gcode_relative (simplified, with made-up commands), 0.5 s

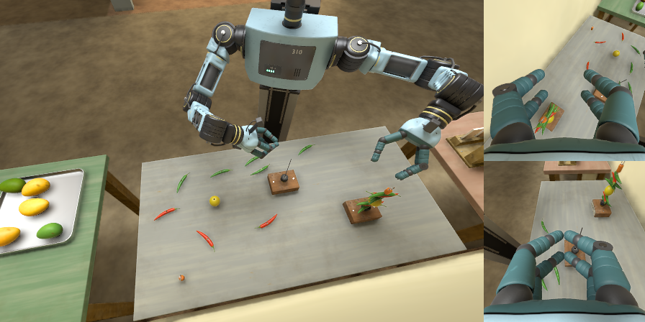R 443 5 1100, -31 77 -56, 93 37 0, 0, tips 19 -9 131, 19 7 131, -19 6 129, -19 -7 129. L 527 312 1214, 63 -44 -64, -57 -82 0, 55, tips 19 35 131, 19 -36 131, -19 -35 131, -19 35 131. Base. Camera 889 -2 1719, -51 -11 -86, -21 98 0

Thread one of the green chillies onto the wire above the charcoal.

T1 G91 G1 X-10.4 Y-17.0 Z-89.8 A0.0 B-0.4 C9.7 S17.5
